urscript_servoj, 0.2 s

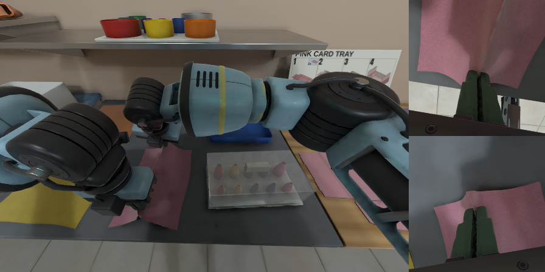R joints 130 -6 -93 83 -103 79 94, 517 144 67, 37 14 -92, -3 -99 -16, 3. L joints 124 45 -80 141 -80 94 -84, 325 152 68, 2 -3 -100, -1 -100 3, 2. Torso joints 349. Base. Head 2 44. Camera 215 2 393, 72 2 -70, 3 -100 0
servoj([2.2715, -0.0961, -1.6303, 1.4482, -1.7915, 1.3711, 1.6431]) # right
rq_move(249) # right
servoj([2.1657, 0.7806, -1.3948, 2.4629, -1.4013, 1.6449, -1.4593]) # left
rq_move(249) # left
set_torso([0.349])
set_base([0.000, 0.000, 0.0000])
set_head([0.0288, 0.7702])

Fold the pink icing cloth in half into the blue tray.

servoj([2.2720, -0.0326, -1.5924, 1.5173, -1.8180, 1.3162, 1.6810]) # right
rq_move(242) # right
servoj([2.1973, 0.8016, -1.3530, 2.4528, -1.3539, 1.6369, -1.4827]) # left
rq_move(245) # left
